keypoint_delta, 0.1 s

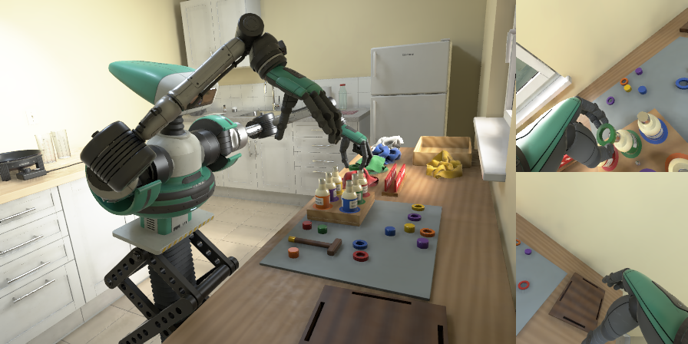R 85 129 694, -1 100 1, 88 1 -47, 96, tips 15 -12 123, 21 106 124, 4 106 125, -13 107 122, -28 104 102. L 301 330 1164, 0 100 -1, -88 1 47, 33, tips 15 -22 124, 24 -69 126, 6 -70 125, -10 -43 56, -22 -42 51. Base. Camera 509, -2 27 96, 100 8 0

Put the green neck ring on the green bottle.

R500500500 L500507499513501493487501507t501486497i499507498m500506498r500500500l500500500 B500500500
